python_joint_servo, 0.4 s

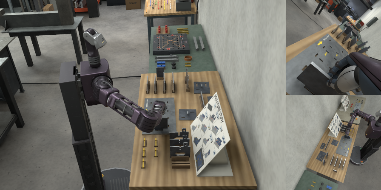R joints 75 56 -104 121 75 -32 -11, 380 -75 111, 1 6 -100, 24 97 6, 0, tips 12 34 104, 20 46 105, 5 46 105, -8 35 49, -17 32 45. Torso joints 771. Base. Camera 108 -1469 1246, 11 82 -56, 98 -18 -7
arm.servo_j([1.309, 0.975, -1.821, 2.120, 1.315, -0.564, -0.193])
arm.gripper.move(0.000)
arm.move_thumb(0.012, 0.034, 0.104)
arm.move_index(0.020, 0.046, 0.105)
arm.move_middle(0.005, 0.046, 0.105)
arm.move_ring(-0.008, 0.035, 0.049)
arm.move_little(-0.017, 0.032, 0.045)
torso.move(0.771)
base.move(0.000, 0.000, 0.000)

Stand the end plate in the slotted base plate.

arm.servo_j([1.287, 0.970, -1.826, 2.101, 1.301, -0.548, -0.199])
arm.move_thumb(0.020, 0.074, 0.074)
arm.move_index(0.015, 0.023, 0.092)
arm.move_middle(0.003, 0.025, 0.091)
arm.move_ring(-0.008, 0.034, 0.049)
